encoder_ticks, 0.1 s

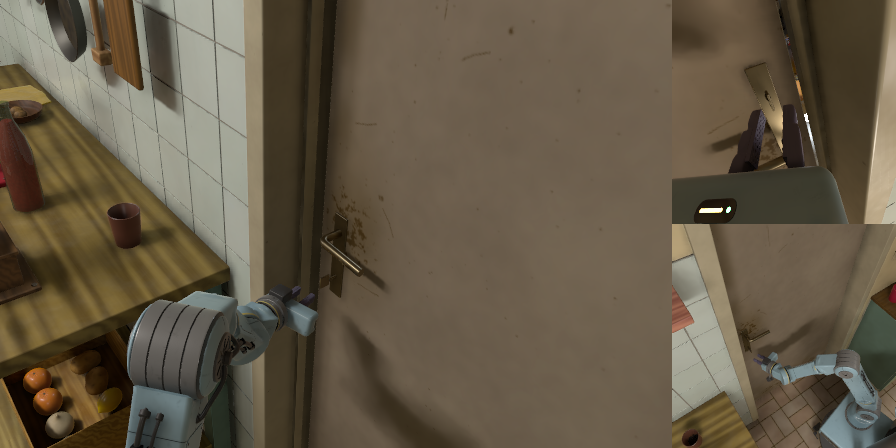R joints -23 24 6 115 44 -48 -6, 635 238 909, 96 15 -22, -14 99 8, 22. Torso joints 303. Base. Camera -29 -312 1660, 68 48 -56, 61 -79 7
1781,2322,2117,3356,2548,1507,1983,22,303,0,0,2048

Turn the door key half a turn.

1750,2368,2095,3346,2614,1350,2020,22,303,0,0,2048
